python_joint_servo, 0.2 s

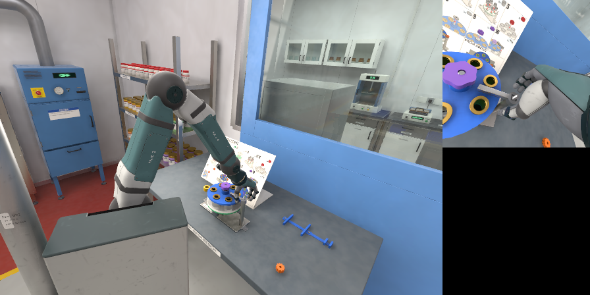R joints 73 15 131 -2 10, 213 -435 155, 9 5 -99, 15 -99 -4, 52, tips 15 14 125, 21 80 125, 4 80 125. Torso joints 718. Base. Camera -458 -56 729, 85 -33 -40, -34 -94 5
arm.servo_j([1.278, 0.261, 2.295, -0.030, 0.174])
arm.gripper.move(0.052)
arm.move_thumb(0.015, 0.014, 0.125)
arm.move_index(0.021, 0.080, 0.125)
arm.move_middle(0.004, 0.080, 0.125)
torso.move(0.718)
base.move(0.000, 0.000, 0.000)

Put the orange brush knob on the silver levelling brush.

arm.servo_j([1.278, 0.218, 2.288, 0.019, 0.175])
arm.gripper.move(0.051)
arm.move_middle(0.004, 0.081, 0.125)
